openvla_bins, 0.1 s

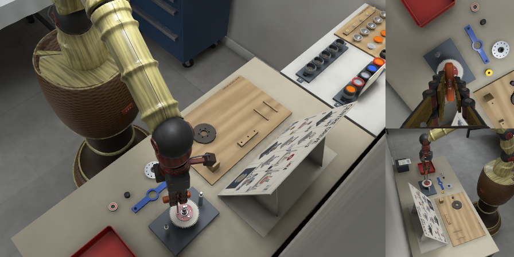R -42 176 889, -1 57 82, -24 -80 55, 15. Base. Camera 1039, 1 -56 -83

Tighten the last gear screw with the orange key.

129 128 128 128 154 166 0 128 128 128
